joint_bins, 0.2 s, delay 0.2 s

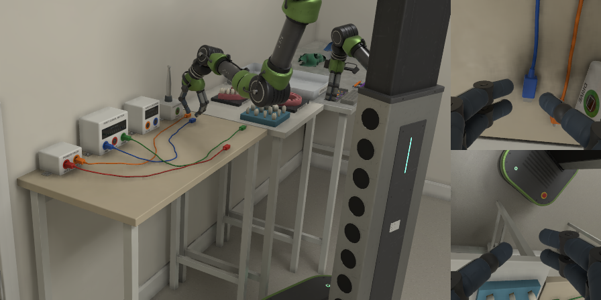R joints 3 -18 136 -11 -98 -139, 335 -213 123, -15 29 -94, -69 65 31, 27, tips 0 -22 146, 12 22 147, -12 21 147. L joints -3 14 86 -17 -64 -147, 624 209 46, 3 -6 -100, 90 43 0, 26, tips 0 22 145, 12 -21 146, -12 -21 146. Torso joints 706. Base. Camera -1089 1409 769, 72 -57 -39, -60 -79 5

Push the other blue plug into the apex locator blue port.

128 128 128 128 128 128 54 128 128 128 128 128 128 128 128 128 131 128 119 132 139 122 53 128 128 128 128 128 128 128 128 128 128 128 128 128
